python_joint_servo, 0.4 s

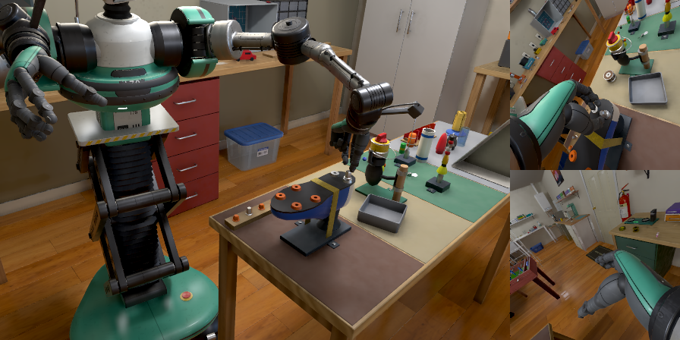R joints 62 64 -35 133 -140 79 -60, 527 -187 409, 63 56 -54, 70 -72 6, 96, tips 15 -12 123, 21 106 124, 4 106 125, -13 107 122, -28 104 102. L joints 109 36 -119 52 99 -115 159, 529 402 196, 0 0 -100, 86 -51 0, 21, tips 15 -27 124, 24 -63 125, 6 -64 125, -10 -40 66, -21 -39 59. Torso joints 262. Base. Camera 1136 -254 614, -75 47 -46, 51 86 5
right.servo_j([1.090, 1.118, -0.607, 2.328, -2.446, 1.373, -1.049])
right.gripper.move(0.096)
right.move_thumb(0.015, -0.012, 0.123)
right.move_index(0.021, 0.106, 0.124)
right.move_middle(0.004, 0.106, 0.125)
right.move_ring(-0.013, 0.107, 0.122)
right.move_little(-0.028, 0.104, 0.102)
left.servo_j([1.895, 0.631, -2.084, 0.909, 1.731, -2.001, 2.778])
left.gripper.move(0.021)
left.move_thumb(0.015, -0.027, 0.124)
left.move_index(0.024, -0.063, 0.125)
left.move_middle(0.006, -0.064, 0.125)
left.move_ring(-0.010, -0.040, 0.066)
left.move_little(-0.021, -0.039, 0.059)
torso.move(0.262)
base.move(0.000, 0.000, 0.000)

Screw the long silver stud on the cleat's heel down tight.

left.servo_j([1.891, 0.630, -2.083, 0.906, 1.730, -1.999, 2.776])
left.move_thumb(0.015, -0.029, 0.124)
left.move_index(0.024, -0.065, 0.126)
left.move_middle(0.006, -0.065, 0.125)
